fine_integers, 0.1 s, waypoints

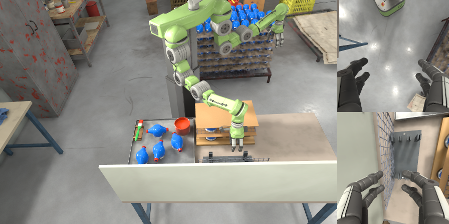R 615 -312 290, 14 -14 -98, -69 69 -20, 40, tips 18 -28 147, 18 28 146, -18 28 146, -18 -28 147. L 263 645 343, 1 -1 -100, -87 50 -1, 111, tips 18 64 147, 18 -64 146, -18 -64 147, -18 64 147. Base. Camera 999 -984 1396, -56 39 -73, 67 73 -12
61527,-31197,29037,-11686,28236,-2836,4043,1820,-2827,14696,1842,2815,14648,-1842,2808,14639,-1842,-2820,14677,26262,64472,34290,-15667,27190,-135,11144,1808,6362,14656,1842,-6382,14636,-1842,-6370,14681,-1842,6379,14668,0,0,0

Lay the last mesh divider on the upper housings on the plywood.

63549,-34629,27772,-11983,28941,-417,3999,1819,-2834,14694,1842,2841,14627,-1842,2815,14633,-1842,-2836,14671,26249,64480,34302,-15632,27291,-130,11171,1802,6377,14652,1842,-6420,14644,-1842,-6402,14674,-1842,6412,14660,79,-10,-2
